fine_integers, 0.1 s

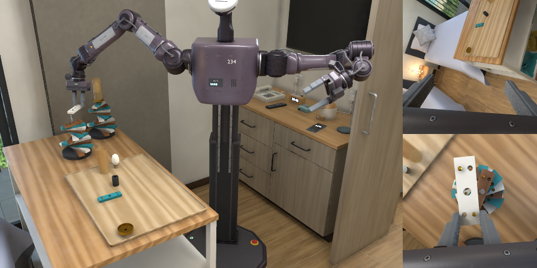R -19 -747 267, 25 -2 -97, -8 -100 0, 29. L 386 332 473, 20 -84 -50, -55 33 -77, 110. Base. Camera 1786 101 951, -91 -11 -41, -12 99 0
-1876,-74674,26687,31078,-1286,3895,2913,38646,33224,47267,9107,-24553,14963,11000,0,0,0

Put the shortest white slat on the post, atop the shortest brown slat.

-2235,-76583,25812,30916,-1940,3843,0,38661,33161,47276,9119,-24548,14949,11000,12,2,1
